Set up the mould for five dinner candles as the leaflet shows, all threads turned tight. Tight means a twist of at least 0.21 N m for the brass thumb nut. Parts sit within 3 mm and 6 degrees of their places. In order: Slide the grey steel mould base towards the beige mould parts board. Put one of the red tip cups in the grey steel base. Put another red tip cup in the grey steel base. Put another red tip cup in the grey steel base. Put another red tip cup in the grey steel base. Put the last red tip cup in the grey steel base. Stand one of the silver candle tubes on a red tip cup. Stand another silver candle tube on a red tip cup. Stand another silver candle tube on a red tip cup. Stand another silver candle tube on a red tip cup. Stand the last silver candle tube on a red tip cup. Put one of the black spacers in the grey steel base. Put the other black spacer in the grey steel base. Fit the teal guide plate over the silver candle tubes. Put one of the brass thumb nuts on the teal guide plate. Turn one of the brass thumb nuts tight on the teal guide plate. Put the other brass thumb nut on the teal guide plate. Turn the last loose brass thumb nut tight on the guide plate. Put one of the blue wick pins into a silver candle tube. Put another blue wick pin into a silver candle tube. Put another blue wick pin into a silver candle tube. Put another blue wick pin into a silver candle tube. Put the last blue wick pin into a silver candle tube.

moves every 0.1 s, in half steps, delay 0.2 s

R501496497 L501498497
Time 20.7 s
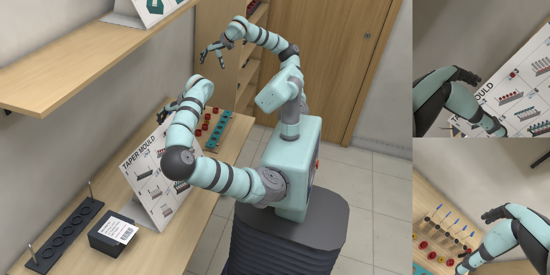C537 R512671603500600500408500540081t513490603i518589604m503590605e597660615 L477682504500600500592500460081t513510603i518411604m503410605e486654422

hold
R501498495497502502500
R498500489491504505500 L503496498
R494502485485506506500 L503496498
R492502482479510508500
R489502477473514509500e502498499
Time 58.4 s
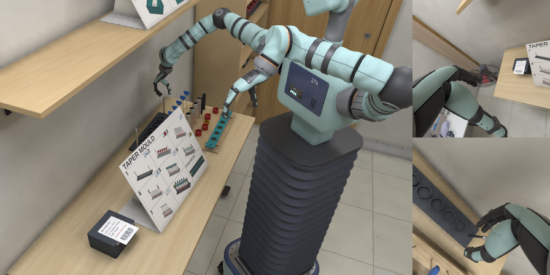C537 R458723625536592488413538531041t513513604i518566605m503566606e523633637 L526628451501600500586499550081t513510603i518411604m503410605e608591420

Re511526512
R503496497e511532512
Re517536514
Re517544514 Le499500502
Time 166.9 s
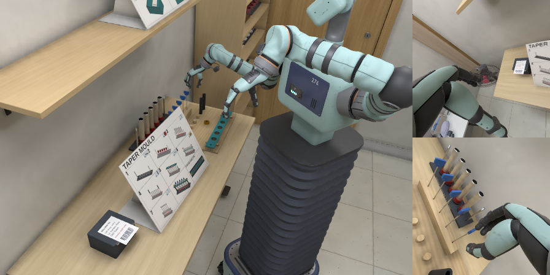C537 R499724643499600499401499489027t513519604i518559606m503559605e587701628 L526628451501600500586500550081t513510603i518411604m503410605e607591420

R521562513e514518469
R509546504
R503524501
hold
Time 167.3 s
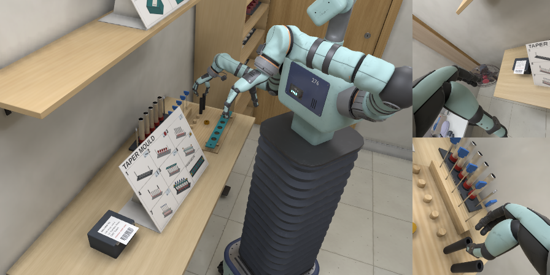C537 R503736645499600500401499489027t513519604i518559606m503559605e591705621 L526628451500600500586500550081t513510603i518411604m503410605e607591420

hold
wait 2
R501506497
R501514497499502498500
R502516499
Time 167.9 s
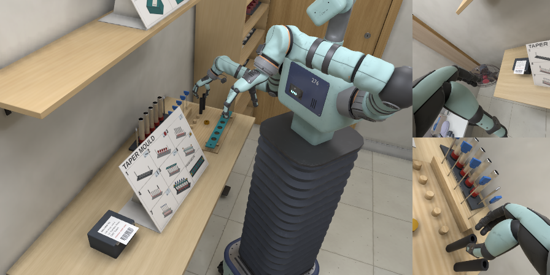C537 R503737645500600500401500489027t513519604i518559606m503559605e591706620 L526628451500600500586500550081t513510603i518411604m503410605e607591420

R502514499t500502500i500496499m500497500
R501510497t500505500i500494499m500495500
R501504497i500494500
R502500499t500504500m500495500
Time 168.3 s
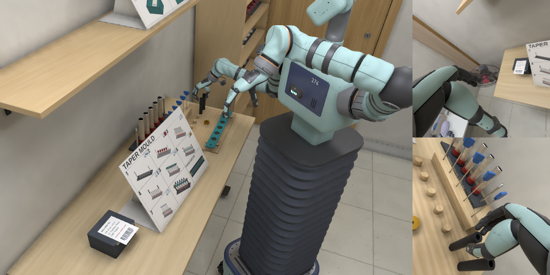C537 R503741645500600499401500489023t513521604i518556605m503557605e591707619 L526628451500600500586500550081t513510603i518411604m503410605e607591420

Rt500503500i500496500m500495500
Rt500503500i500495500m500495500
R502494499t500504500i500495500m500495500
R502482499t500499500i500495500m500495500
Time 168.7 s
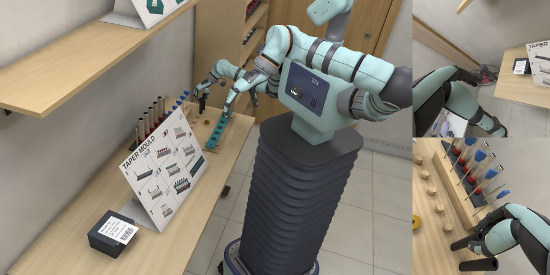C537 R503742645500600499401500489014t513525604i518551605m503551605e591707618 L526628451500600500586500550081t513510603i518411604m503410605e607591420

R502468499t500504499i500498499m500499499
R502458499t500509497i500496497m501499498e501492513
R502454499t501515496i500495497m501499498
R502470499t501513497m500497499
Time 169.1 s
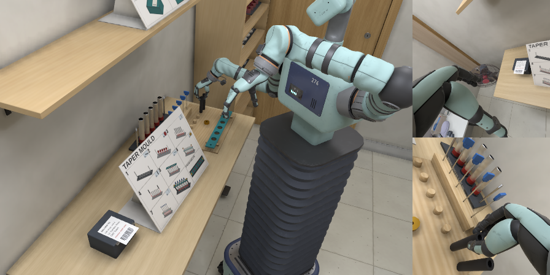C537 R503738645500600500401500489012t513524605i518549605m503549605e591705621 L526628451501600500586500550081t513510603i518411604m503410605e607591420

Rt501511497i499493498m500496499
Rm500495498
hold
hold
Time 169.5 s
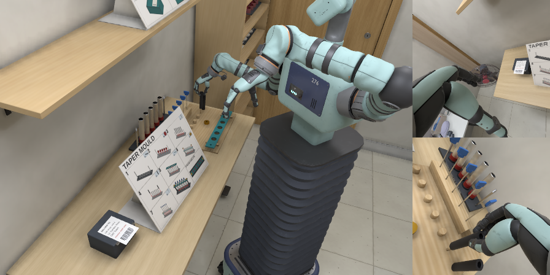C537 R503733645500600500401500489010t513527604i518550605m503550605e591704622 L526628451500600500586500550081t513510603i518411604m503410605e607591420

hold
R500496500
hold
hold
R501496497
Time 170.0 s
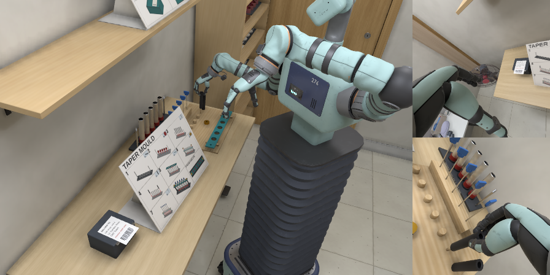C537 R503733645500600500401500489010t513527604i518549605m503550605e591704622 L526628451500600500586500550081t513510603i518411604m503410605e607591420

hold
hold
R500474496
R497448488
R491428473500498500500e492482530
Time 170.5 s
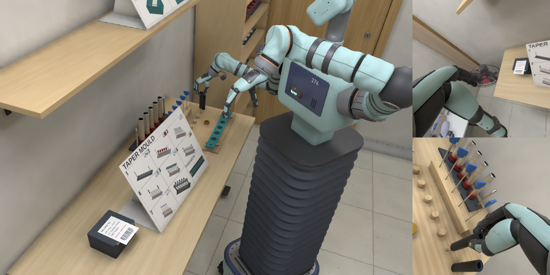C537 R503732645500600499401500490010t513527604i518549605m503550605e591704623 L526628451500600500586500550081t513510603i518411604m503410605e607591420

R482418457500496500500e483478533
R471420443500494500500
R463426433500492500500
R456434426500492500500
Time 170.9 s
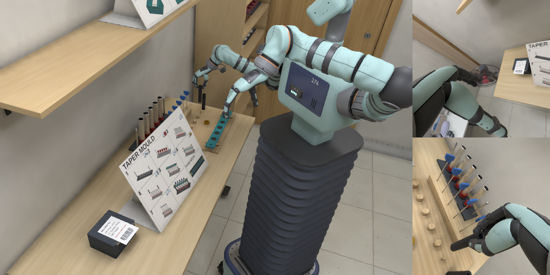C537 R500717638500600500401500488010t513527604i518549605m503550605e587698631 L526628451500600500586500550081t513510603i518411604m503410605e607591420

R450442423498492501500e431480529
R446452423498490501500e421482519
R442458421498488501500e413480514
R437464421498486501500e408478505
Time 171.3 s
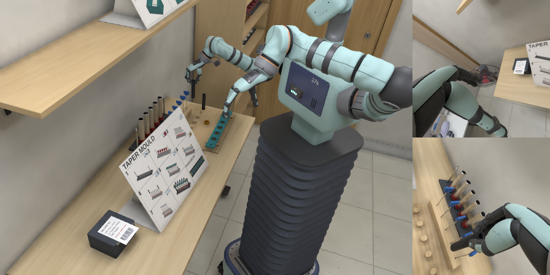C537 R489703621500600500402500481010t513527604i518549605m503550605e572693638 L526628451500600500586500550081t513510603i518411604m503410605e607591420

R435472420500482500500e406482495
R433478421500480500500e406484481
R429484423498480501500e411490471
R426492425499478503500e412492461
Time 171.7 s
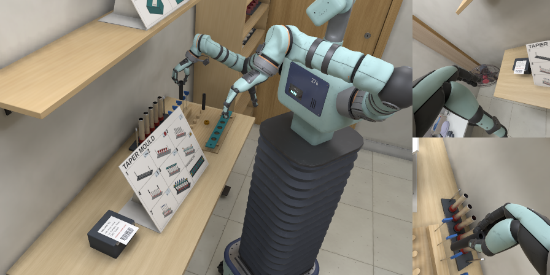C537 R475697604501600501405501470010t513527604i518549605m503550605e551688637 L526628451500600500586500550081t513510603i518411604m503410605e607591420

R424498426499478503500e418498451
R423504427499478503500e422500442
R424510429499476503500e427500434
R423518432498478501500e432502428
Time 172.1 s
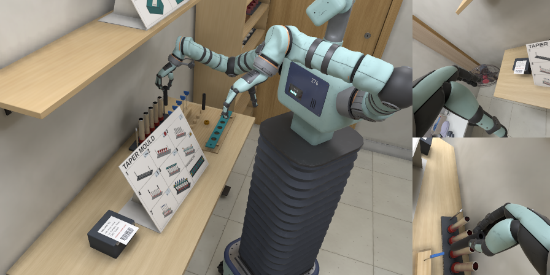C537 R458696587501600501411501455010t513527604i518549605m503550605e532686627 L525628451501600500586500550081t513510603i518411604m503410605e607591420

R423526436498480501500e439500424
R427536443499486503500
R437540451
R456542465
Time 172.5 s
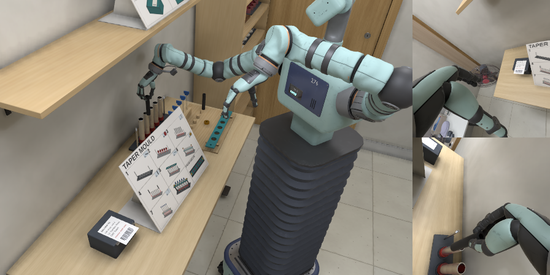C537 R440702573501600501419502442010t513527604i518549605m503550605e518685611 L525628450501600500586500550081t513510603i518411604m503410605e608591420

R476536479
R492520491
hold
hold
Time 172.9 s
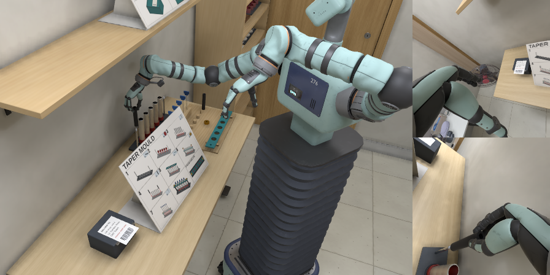C537 R431710567501600501420501441010t513527604i518549605m503550605e515686604 L525628450501600500586499550081t513510603i518411604m503410605e608591420

hold
R503498498
hold
R503498498
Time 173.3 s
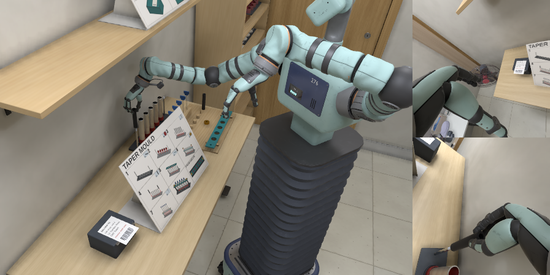C537 R431711567500600500420500441010t513527604i518549605m503550605e515686603 L526628451501600500586500550081t513510603i518411604m503410605e608591420

hold
hold
R504496500
hold
hold
